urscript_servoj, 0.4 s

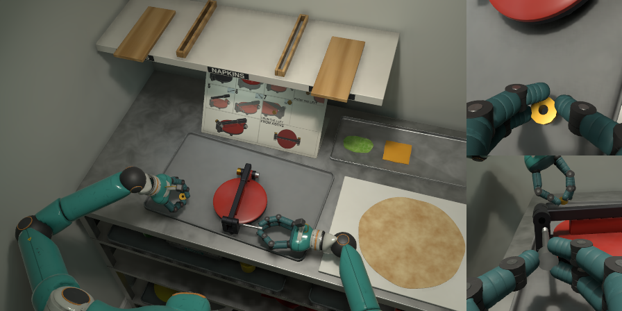R joints 46 44 -35 80 138 -62 3, 493 -62 62, -3 99 -11, 100 3 0, 7, tips 0 -12 145, 12 11 146, -12 12 146. L joints 54 66 -36 111 70 -69 56, 533 212 59, 44 -32 -84, -90 -16 -41, 11, tips 0 18 145, 12 -4 145, -12 -17 146. Torso joints 473. Base. Camera -219 -333 1374, 56 27 -78, 34 -94 -7
servoj([0.8079, 0.7696, -0.6072, 1.4000, 2.4046, -1.0873, 0.0572]) # right
rq_move(242) # right
set_thumb([0.000, -0.012, 0.145]) # right
set_index([0.012, 0.011, 0.146]) # right
set_middle([-0.012, 0.012, 0.146]) # right
servoj([0.9467, 1.1432, -0.6354, 1.9333, 1.2238, -1.2006, 0.9816]) # left
rq_move(233) # left
set_thumb([0.000, 0.018, 0.145]) # left
set_index([0.012, -0.004, 0.145]) # left
set_middle([-0.012, -0.017, 0.146]) # left
set_torso([0.473])
set_base([0.000, 0.000, 0.0000])

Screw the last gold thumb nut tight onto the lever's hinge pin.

rq_move(255) # right
set_thumb([0.000, 0.002, 0.139]) # right
set_index([0.012, 0.001, 0.142]) # right
set_middle([-0.012, -0.001, 0.140]) # right
servoj([0.9635, 1.1404, -0.6493, 1.8440, 1.4424, -1.1196, 0.4072]) # left
rq_move(255) # left
set_thumb([0.000, 0.014, 0.144]) # left
set_middle([-0.012, -0.012, 0.144]) # left
